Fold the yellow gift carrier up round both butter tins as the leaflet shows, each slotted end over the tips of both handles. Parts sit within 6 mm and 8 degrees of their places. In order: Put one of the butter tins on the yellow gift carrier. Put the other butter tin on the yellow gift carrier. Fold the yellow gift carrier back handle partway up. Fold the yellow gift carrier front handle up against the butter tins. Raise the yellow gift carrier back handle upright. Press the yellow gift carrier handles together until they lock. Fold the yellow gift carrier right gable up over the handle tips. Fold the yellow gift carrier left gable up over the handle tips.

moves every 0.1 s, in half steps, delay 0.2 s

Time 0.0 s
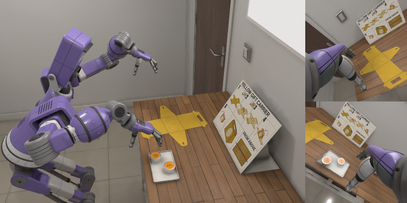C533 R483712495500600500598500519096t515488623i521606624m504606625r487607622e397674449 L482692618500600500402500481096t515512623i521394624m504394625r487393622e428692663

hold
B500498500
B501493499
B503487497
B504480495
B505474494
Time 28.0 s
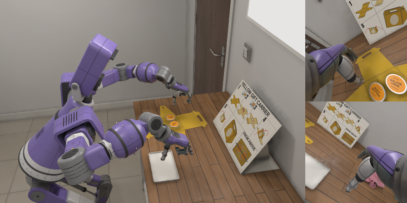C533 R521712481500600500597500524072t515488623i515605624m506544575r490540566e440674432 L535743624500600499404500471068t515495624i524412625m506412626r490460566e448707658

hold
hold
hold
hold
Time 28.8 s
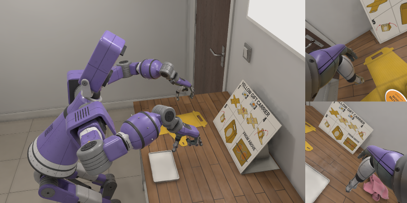C533 R527712487500600500597500526072t515488623i515605624m506544575r490540566e444675435 L537742630500600500405500469068t515495624i524412625m506412626r490460566e450707661

Li500499500m500501500
Lt500504501i498494501m499512496
Lt500510500i495489500m499535480
Lt500514499i494488499m500540462
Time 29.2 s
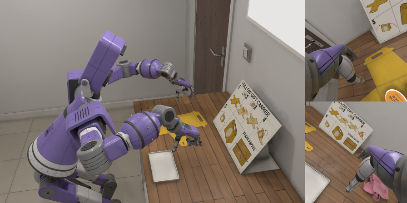C533 R527712487500600500597500526072t515488623i515605624m506544575r490540566e444675435 L537742630500600500405500469068t515495624i524412625m506412625r490460566e450707661

Lt500513498i494489498m501529459
Li496493498
hold
Lm500501494
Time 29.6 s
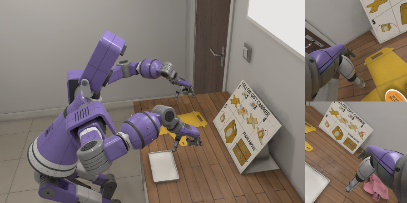C533 R527712487500600500597500526072t515488623i515605624m506544575r490540566e444675435 L537742630500600500405500469072t515512623i516394624m506456581r490460566e450707661

Lm500500495
hold
hold
hold
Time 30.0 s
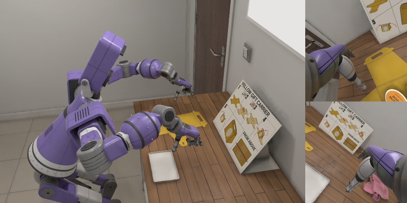C533 R527712487500600500597500526072t515488623i515605624m506544575r490540566e444675435 L537742630500600500405500469070t515513623i516399625m506457574r490460566e450707661

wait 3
R500502500
R503506497502500500500
R507512494506498501500e506528492
R511520493511496502500e510546488
R513530495513496503500e516558488
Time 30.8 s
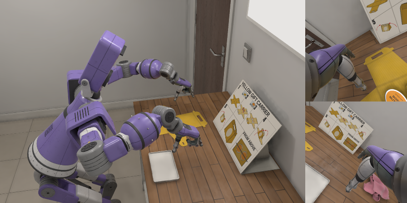C533 R528714486500600503596499527072t515488623i515605624m506544575r490540566e445677434 L537742630500600500405500469070t515513623i516399625m506457574r490460566e450707661

R517538502515492503500e520568489
R522546516517488504500e534584495
R526554533517482504500e546590504
R530558553517478504500e558594514
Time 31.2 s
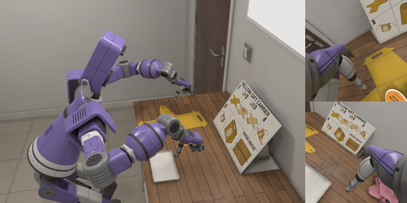C533 R531721487497599513595499532072t515488623i515605624m506544575r490540566e449691432 L537742630500600500405500469070t515513623i516399625m506457574r490460566e450707661

R531558575515472505500e568594528
R531550600513466501500e579582544
R527544621508460500500e589570558
R522534636505456497500e594554571
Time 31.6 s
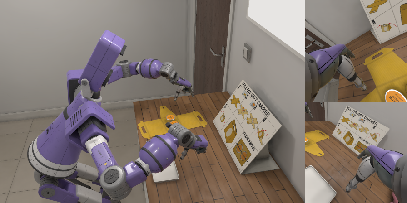C533 R537733506490597523585497553072t515488623i515605624m506544575r490540566e463710438 L537742630500600500405500469070t515513623i516399625m506457574r490460566e450707661

R514520644501454494500e592536580
R503510651496452491500e590520589
R496502648493452487500e582504592
R488496638491456486500e572492593
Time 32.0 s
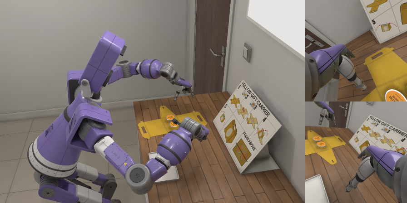C533 R539737536487598518562494578072t515488623i515605624m506544575r490540566e483718454 L537742630500600500405500469070t515513623i516399625m506457574r490460566e450707661

R483492625488458484500e560482587
R481490607486464485500e548476577
R480488586488470484500e538474569
R483490569489474486500e527478555
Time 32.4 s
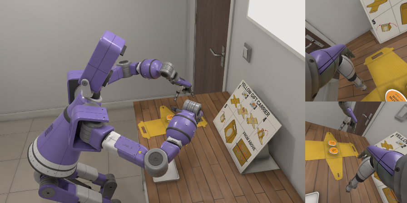C533 R536736560494600506537497593072t515488623i515605624m506544575r490540566e496715473 L537742630500600500405500469070t515513623i516399625m506457574r490460566e450707661

R486494548492482490500e517484539
R492496526497490495500e509490523
R495498513
hold
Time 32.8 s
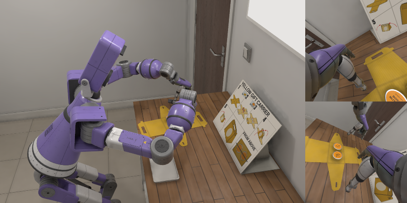C533 R534735569500600500525500597072t515488623i515605624m506544575r490540566e500711482 L537742630500600500405500469070t515513623i516399625m506457574r490460566e450707661

R500500500500500500500
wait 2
R500502500i500498501 L502500500t500497501i499500500
R500518500t500506502i500490502 L513502493t500489501i499505500
R500536500t500511501 L525506484500502500500t500484501i500510500
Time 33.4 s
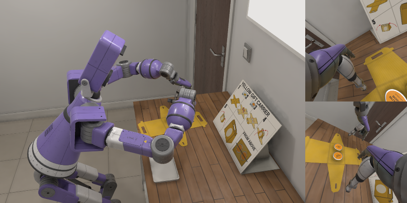C533 R534735569500600500525500597071t515488623i515604624m506544575r490540566e501711482 L538742630500600500405500469068t515511623i515399625m506457574r490460566e450707661

R502552498t500511501 L537510475t500486499i500511498
R502558498t500504500i500496500 L545512473502502498500t500489493i500511491
R500556498t500504500i500496500 L551512470502502498500t500489486i500512483
R500554498t500504500m500500499r500500499 L554512467502504498500t501490485i501510485
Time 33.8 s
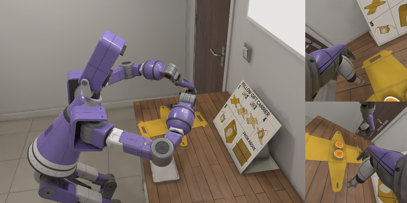C533 R534744569500600500525500597055t515499625i515595626m506544575r490540566e499716481 L544744626500600500405500470044t515494622i515413623m506457574r490460566e456708656

R500552500t500514501i500489501m500500497r500500497 L554512467t501491489i502509491
R500552500t500501500i500499500m500500499r500501500 L554514467502502498500t501489495i501510498
R500548500t500508500i500492500m500500499r500501499e495516495 L547518473500502498500t501491498i502511500
R502544500t500494499i500506499m500500502r500500501 L538524477t501490499i501505500
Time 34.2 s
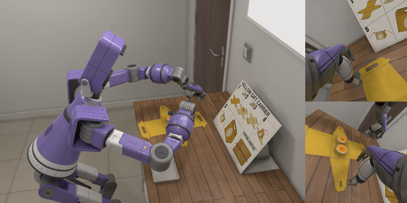C533 R534755569500600500525500597043t515507625i515586626m506544573r490540565e498721480 L556747619501600500404501472024t516481607i517427608m506457574r490460566e464708646

R500538500i500505499m500500501 L527532484500502498500t500496500
R500530500 L520536487502502498500t499502499i500503498m500500499r500500499
R500518500t500498500 L511540495t500504500i500502500m500499500r500500501
R500508500 L504546499t501499500i500502500m500500501r500500501e499514496
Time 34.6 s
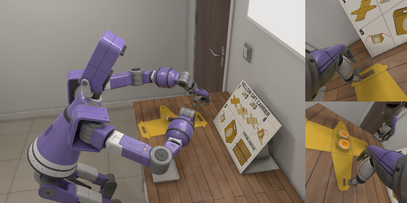C533 R534763569500600500525500597050t515502624i515591625m506544574r490540566e497724480 L562753615501600500404501474014t517474607i518433607m506457574r490460566e469711639

L500546500m500500501
L500540500t500496500
L500536500t500497499i501504499m500500499r500500498
L500528500t500499500i500501500m500499500r500500499
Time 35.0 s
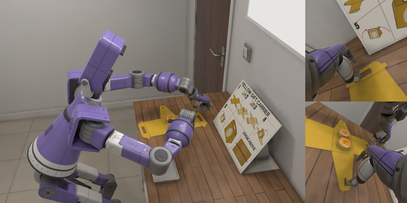C533 R534764569500600500525500597051t515502624i515592625m506544574r490540566e497724480 L562763615501600501404502474012t517473607i518435608m506457574r490460567e468714638

L500516500t500498499i500502499m500500499
Lt500500501i499498500m500500501
Lt500500501
Lt500501500i500499501
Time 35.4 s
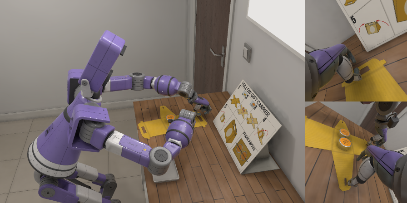C533 R534764569500600500525500597051t515502624i515592625m506544574r490540566e497724480 L563766615502600501404502474010t517471607i518435607m506457575r490460566e468716638

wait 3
L500510500
L500518500
L500522500
L500520500
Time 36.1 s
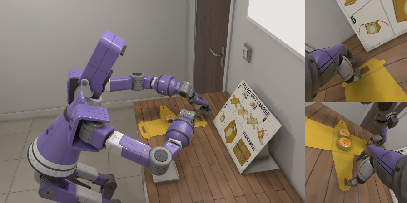C533 R534764569500600500525500597051t515502624i515592625m506544574r490540566e497724480 L562767615502600501404502474011t517471606i518435608m506457575r490460566e468717638

L500520500
L500516500
L500508500
hold
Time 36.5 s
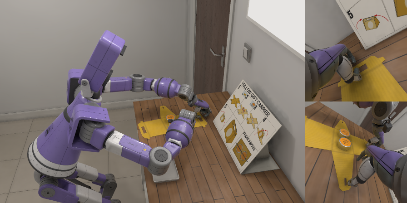C533 R534764569500600500525500597051t515502624i515592625m506544574r490540566e497724480 L563771615502600501404502474011t517471606i518435608m506457575r490460566e468719637

Lt500495501i500505500
hold
Li500505500
R500500500 Lt500498500i500505500
Li500505500
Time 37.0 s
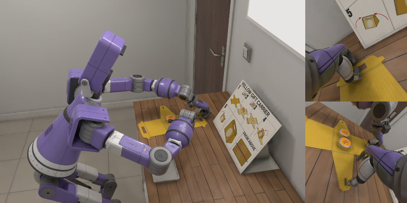C533 R534764569500600500525500597051t515502624i515592625m506544574r490540566e497724480 L562771615502600501404502474005t517468607i518439608m506457575r490460566e468719637

Lt500498500i500505500
Lt500500499i500501500
Lt500499498i500502498m500500499
Lt501497497i501504497m500500497r500500498
Lt501495497i501506497r500500497
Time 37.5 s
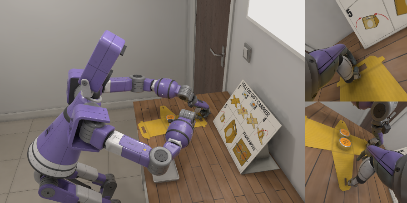C533 R534764569500600500525500597051t515502624i515592625m506544574r490540566e497724480 L563771615502600501404502474002t517467607i518443608m506457575r490460566e468719637

Lm500500497
L500502500t500495498i501507497m500500497r500500497
Lm500500497r500500497
Lm500500497
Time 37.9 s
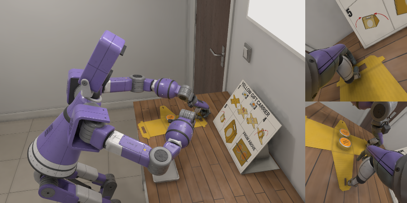C533 R534764569500600500525500597051t515502624i515592625m506544574r490540566e497724480 L563771615502600501404502474002t518466606i518443608m506456571r490460562e468719637

Lm500500497r500499497
L500500500
L500496500502500498500m500500497r500499497
L504492501501500496500
